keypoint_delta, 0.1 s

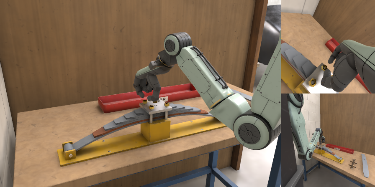R 23 362 892, -1 100 2, -64 -2 77, 11, tips 22 35 129, 23 78 131, 8 52 89, -13 48 80. Base. Camera 516, 0 35 94, 100 0 0

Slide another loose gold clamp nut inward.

R495508498504500498495500502t500500500i500500500m500500500r500500500 B500500500
